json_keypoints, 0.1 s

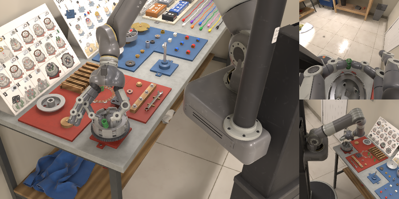R 318 335 136, -59 46 -66, 62 78 -1, 9, tips 0 -18 158, 30 95 176, 0 15 160, -30 95 177. Base. Camera -438 689 862, 65 -45 -61, -57 -82 1
{"arm": {"points": [388.5, 280.0, 215.8, 308.8, 324.2, 136.5, 326.7, 346.7, 136.2], "thumb": [0.0, -17.5, 158.0], "index": [30.3, 95.2, 175.7], "middle": [0.0, 14.5, 160.3], "ring": [-30.3, 94.7, 176.6]}, "base": [0.0, 0.0, 0.000]}

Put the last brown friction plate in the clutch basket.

{"arm": {"points": [387.8, 280.2, 192.2, 309.4, 329.9, 115.4, 321.9, 345.6, 115.4], "thumb": [0.0, -13.2, 155.4], "index": [30.3, 94.8, 175.9], "middle": [0.0, 6.4, 155.9], "ring": [-30.3, 94.6, 176.7]}}
